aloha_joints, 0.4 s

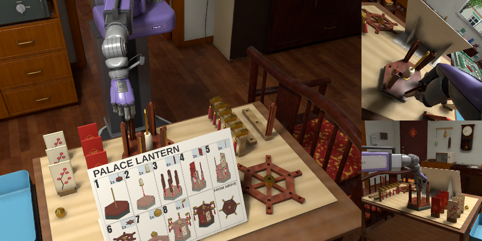R joints 18 88 50 7 -59 -12, 639 -159 971, -13 4 -99, 98 -14 -14, 9, tips 16 38 123, 21 60 121, 3 65 121, -8 31 78, -18 32 70. Torso joints 703. Base. Camera 1677 -376 1803, -72 28 -64, 37 93 -1
[0.322, 1.535, 0.050, 0.124, -1.038, -0.210, 0.10, 0.016, 0.038, 0.123, 0.021, 0.060, 0.121, 0.003, 0.065, 0.121, -0.008, 0.031, 0.078, -0.018, 0.032, 0.070, 0.703, 0.000, 0.000, 0.000]

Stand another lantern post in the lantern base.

[0.321, 1.530, 0.051, 0.124, -1.032, -0.211, 0.00, 0.015, 0.048, 0.119, 0.021, 0.054, 0.120, 0.004, 0.059, 0.119, -0.009, 0.031, 0.077, -0.017, 0.032, 0.071, 0.703, 0.000, 0.000, 0.000]
